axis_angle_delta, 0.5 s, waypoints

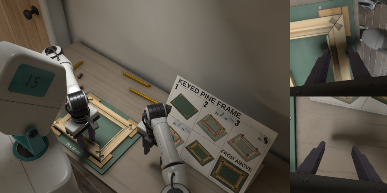R 450 -80 939, 0 0 -100, 32 -95 0, 64. L 271 130 908, 0 0 -100, -95 -32 0, 42. Base. Camera 57 -652 2071, 35 56 -75, 84 -54 -1

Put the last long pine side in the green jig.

right position: 0.0 0.0 0.0
left position: 0.1 0.4 -0.6; rotation: 0.95 0.30 0.01 2.2; gripper: 0.1
base: 0.0 0.0 0.0
